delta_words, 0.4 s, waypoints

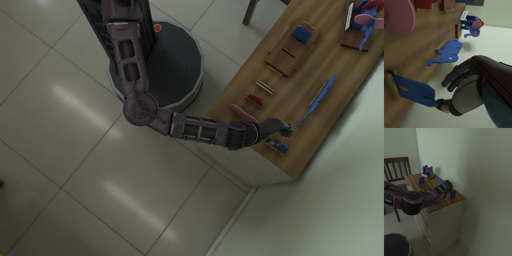R 288 1041 186, 66 63 -42, 54 0 84, 21, tips 12 22 105, 18 56 105, 4 56 105, -10 56 102, -23 58 92. Base. Camera 1948, 1 98 21, 100 -1 0

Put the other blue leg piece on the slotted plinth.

R right 2 down 33 near 7 cw 4 close 2t500502500i500499500m500499500r500497500l500497500 B500500500
